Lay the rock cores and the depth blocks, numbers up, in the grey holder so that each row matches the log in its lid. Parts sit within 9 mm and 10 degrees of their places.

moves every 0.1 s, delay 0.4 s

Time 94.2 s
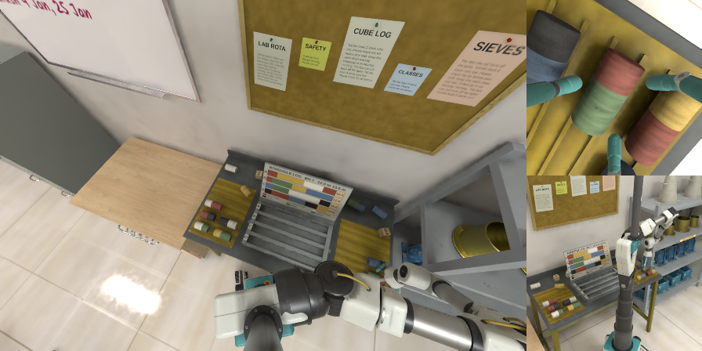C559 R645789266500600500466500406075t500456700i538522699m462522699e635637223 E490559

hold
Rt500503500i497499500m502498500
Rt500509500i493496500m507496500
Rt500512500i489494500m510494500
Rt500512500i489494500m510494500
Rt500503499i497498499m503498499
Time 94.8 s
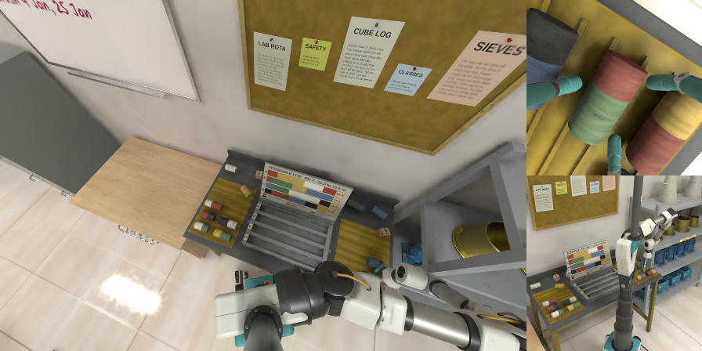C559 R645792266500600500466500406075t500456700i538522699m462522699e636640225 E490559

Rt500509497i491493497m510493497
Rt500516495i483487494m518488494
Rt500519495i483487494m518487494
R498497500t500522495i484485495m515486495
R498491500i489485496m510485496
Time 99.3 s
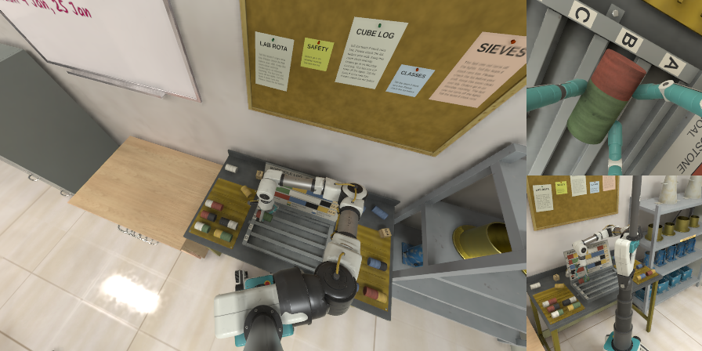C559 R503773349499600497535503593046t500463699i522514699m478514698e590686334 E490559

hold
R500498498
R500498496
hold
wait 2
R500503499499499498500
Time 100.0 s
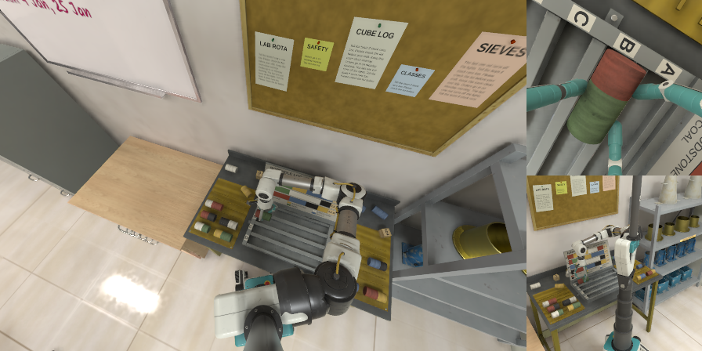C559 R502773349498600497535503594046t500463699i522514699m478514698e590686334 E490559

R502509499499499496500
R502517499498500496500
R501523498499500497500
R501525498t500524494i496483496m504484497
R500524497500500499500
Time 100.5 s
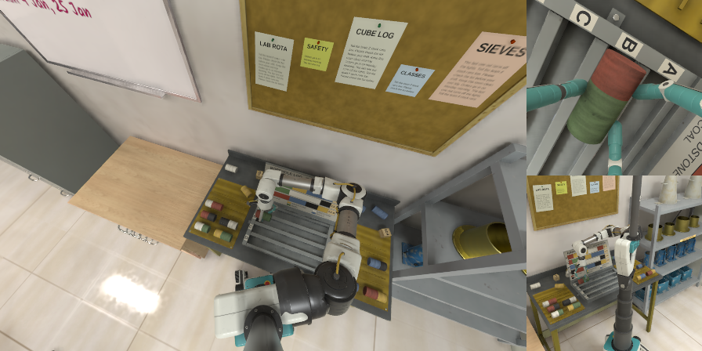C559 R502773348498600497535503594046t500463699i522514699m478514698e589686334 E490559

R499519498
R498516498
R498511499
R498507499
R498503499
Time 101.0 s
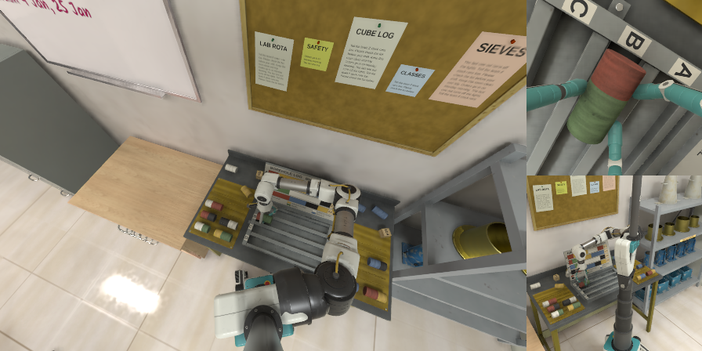C559 R503784348503600496534503594047t500463699i522514698m478514698e586691334 E490559

hold
hold
hold
R499499498t500519496i495491498m505491498
Rt500506499i499496499m501496499
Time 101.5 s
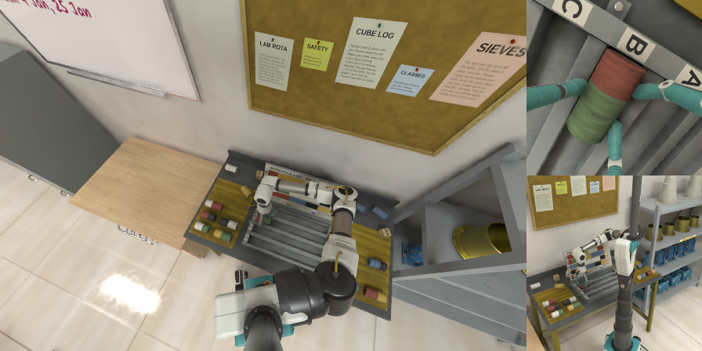C559 R503788348503600496535503594046t500463699i522514698m478514698e585693334 E490559

R498498497t500499500i501500500m499500500
Rt500499500i502500500
Rt500499500i502500500m498500500
Rt500498500i503500500m497501500
R499493498t500494500i507503500m493504500
R499486499t500491500i516508501m487507501
R499472500t500495500i512506501
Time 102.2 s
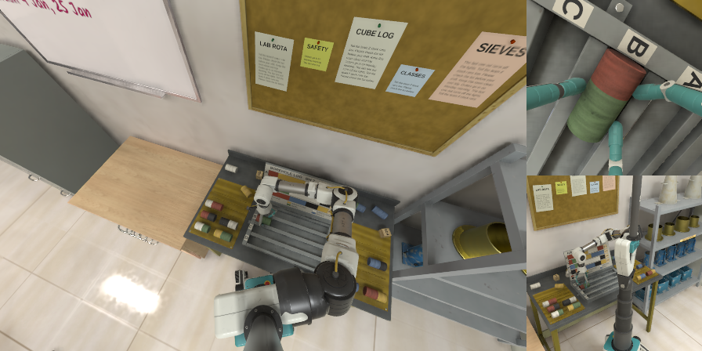C559 R503789348503600496535503594049t500462699i523515699m477515698e585693334 E490559

R498462501t500499500m493503501
R495457501t500503500m497501500
R490459498
R479469493
R467479487501500500500
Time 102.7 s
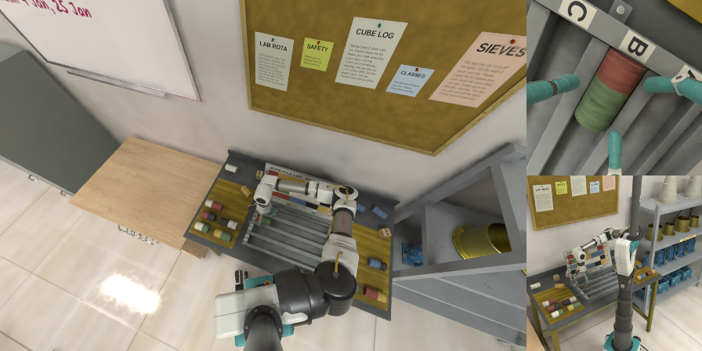C559 R503784347503600496535503594074t500453699i537522699m465521699e585691334 E490559

R454490481
R446496478501499500500
R442501476501499501500
R440503475
R441505474502500501500
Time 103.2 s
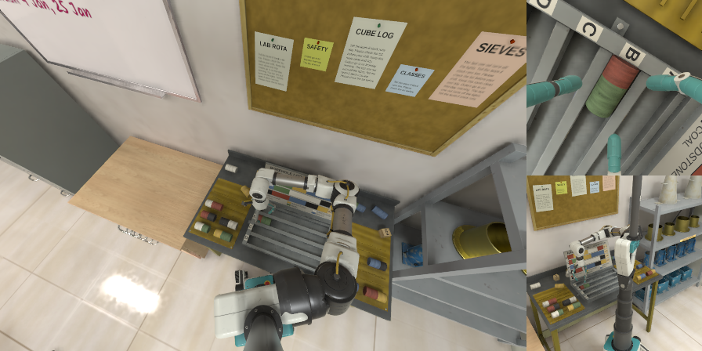C559 R496770346502600496535503594075t500456699i538522699m462522699e582686338 E490559

R441506475
R441509475502499501500
R442511476
R447512477
R453511480501500501500
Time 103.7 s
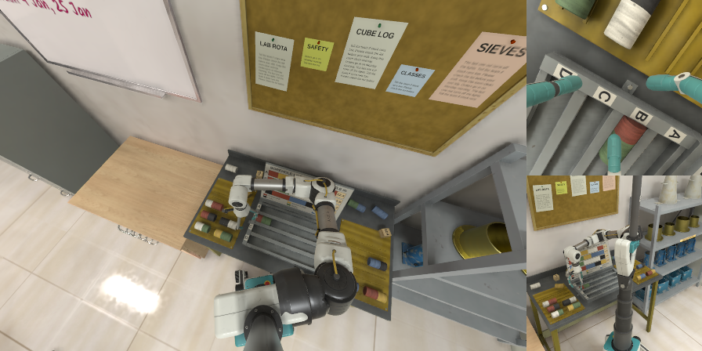C559 R473770337502600497534502594075t500456699i538522699m462522699e560690342 E490559

R465509485
R476507489501500501500
R487504493501500501500
hold
hold
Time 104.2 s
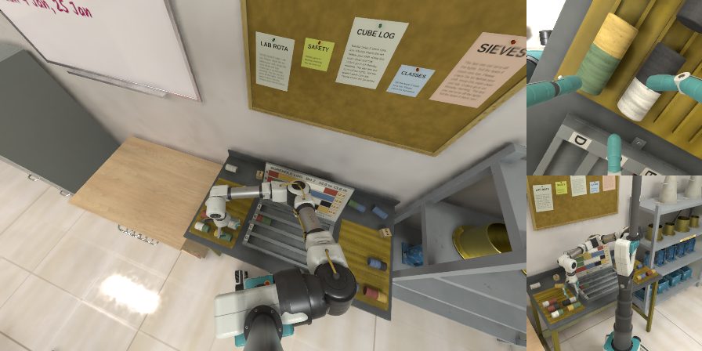C559 R450775327501600499533500594075t500456699i538522699m462522699e536694341 E490559

R499499499
hold
hold
R500506500
R500513501500501501500
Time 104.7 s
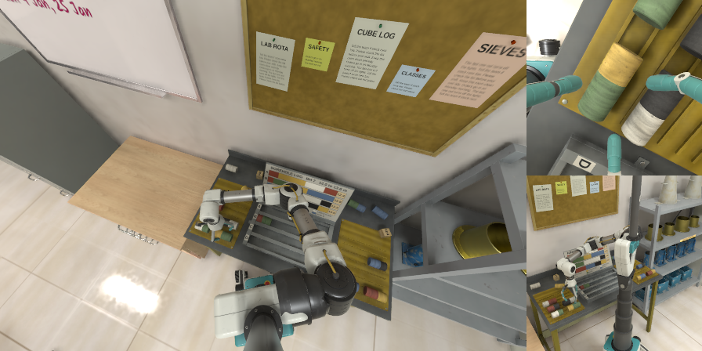C559 R444777325500600500533500594075t500456699i538522699m462522699e531696339 E490559

R501523500
R500529500
R500530498500501500500
R499527498
R499520499
R499514499
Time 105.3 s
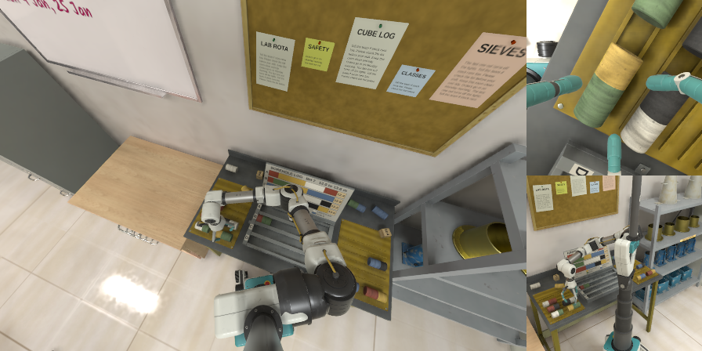C559 R444783325500600500534500594075t500456699i538522699m462522699e532699338 E490559

hold
R499503499
hold
hold
hold
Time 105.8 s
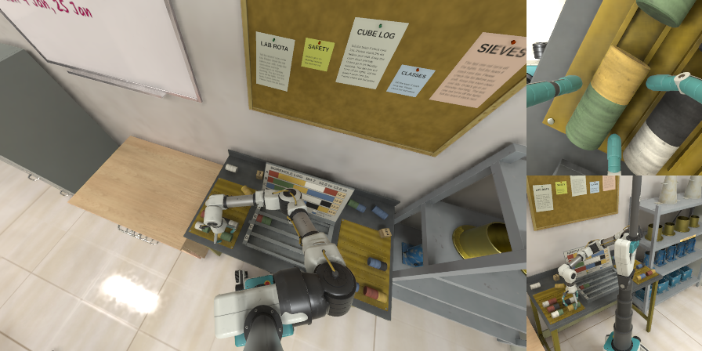C559 R444792325500600500535500594075t500456699i538522699m462522699e531702336 E490559

Rt500506500i495497500m505497500
Rt500511500i490494500m509494500
Rt500512500i490494500m510494500
Rt500510500i491495500m510494500
Rt500504499i496497499m504497499
R500500499t500511497i488491496m511492497
Rt500518495i480486493m519486494
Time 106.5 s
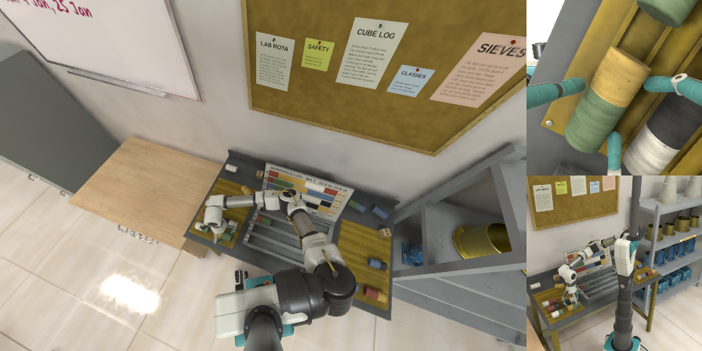C559 R444792325500600500535500594060t500464700i531518700m468518699e531703336 E490559

Rt500518495i483487494m517487494
R499495498t500523495i486485496m515484495
R499488499t500521496i490484497m511484496
R499475499t500521495m510483496
R499461499i491483496m509483496
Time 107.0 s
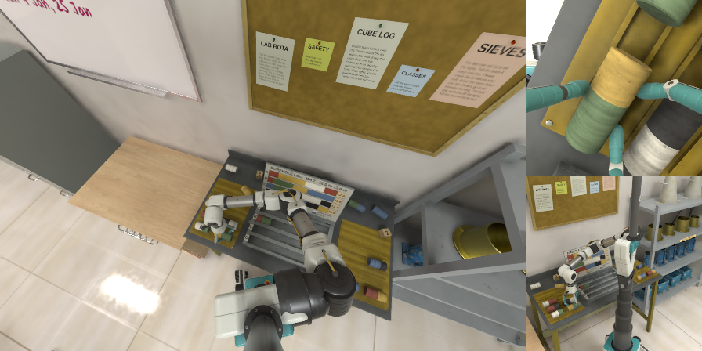C559 R444793325500600500535500594046t500466699i521517698m478517698e531703336 E490559

R501453499500502500500
R505455499500507500500i492483496m508483496
R512464500500515500500i485488494m516488494
R520474501500524500500
R528483503500532499500e528503502
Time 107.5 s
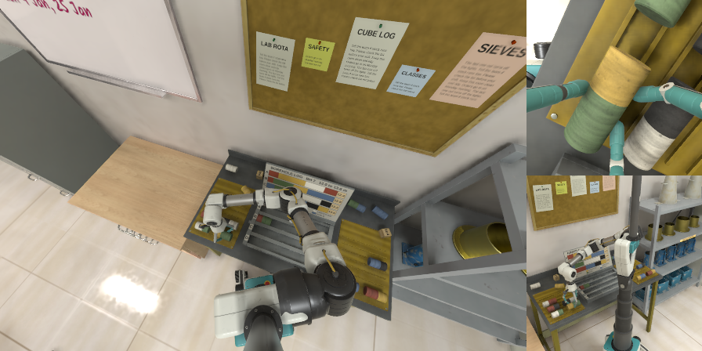C559 R444786325500600500535500594045t500465699i520516698m479516698e532700337 E490559

R532489503500536499500i488485495m509487496
R533493502500538499500i491485496m507486497
R533495502501539500500
R533496502501539500500
R534496503501539500500i492484496m507485496
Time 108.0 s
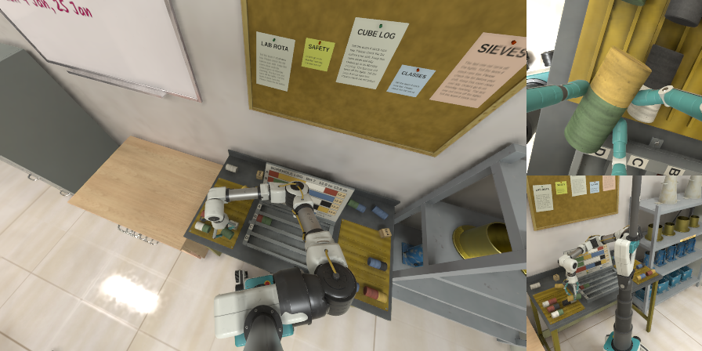C559 R452772326500600500561500579041t500465699i517517697m484516697e541696341 E490559

R534496503500539500500
R534497502500539500500
R533497503500539500500i493483496m507484496
R533497503500539500500
R533497503500539499500
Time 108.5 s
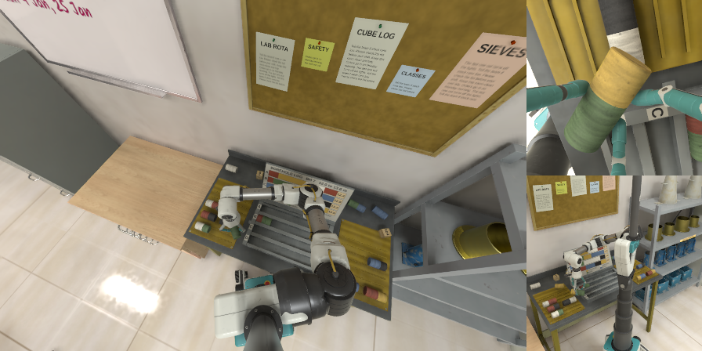C559 R465771328500600502593500538041t500465699i516516697m483516697e553699340 E490559

R534497502500539499500
R534498502501539500500i494483496m506484496
R533498503501539500500
R533498502501539500500
R533498503501539500500
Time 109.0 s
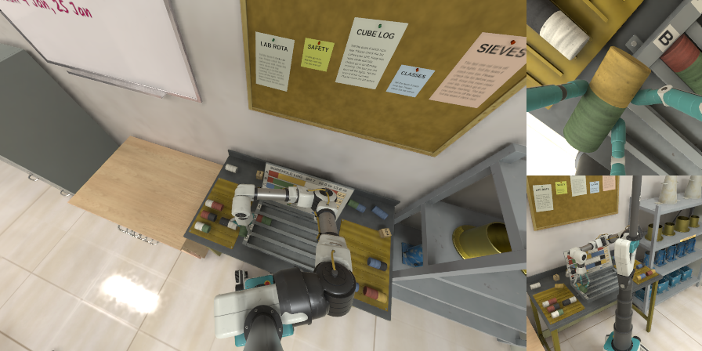C559 R481770330500600501597500475041t500465699i517516697m483515697e570702335 E490559

R533499503501539500500i495483496m505484496
R534500502501539500500
R534501502501539500500
R534502502501539501500t500523495i495483497m503484497
R533502503501539501500
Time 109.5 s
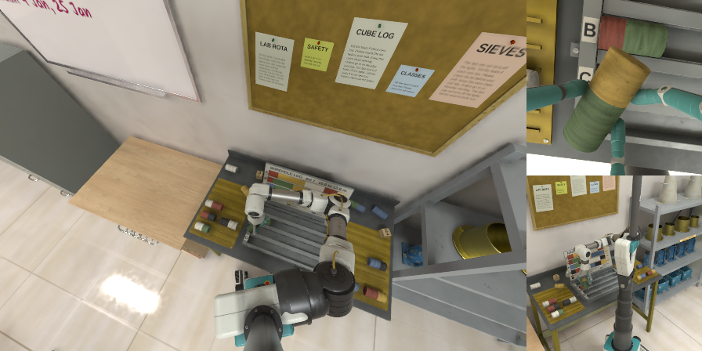C559 R494770331501600502571501429041t500464699i517515697m483515697e582704329 E490559

R533502503501539501500
R532502503501537500500i496483497
R530503502501535500500
R525502501501529500500
R518501501500522500500i497482496m502484497
